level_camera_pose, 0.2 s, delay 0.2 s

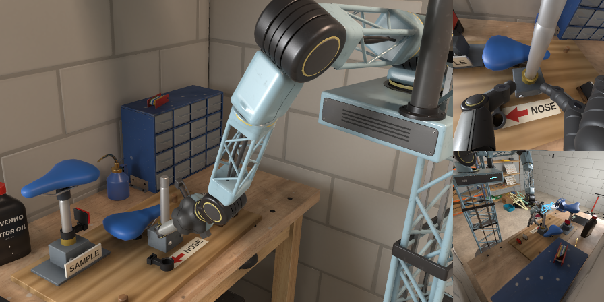R -127 696 1153, -49 61 62, 73 -10 67, 47, tips 0 -37 176, 30 124 158, 0 34 178, -30 124 157. Camera 801, 1 38 93, 100 -3 0
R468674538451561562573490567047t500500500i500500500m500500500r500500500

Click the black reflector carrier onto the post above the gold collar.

R468676527471584546578493562048i500501498m500501500r500501500
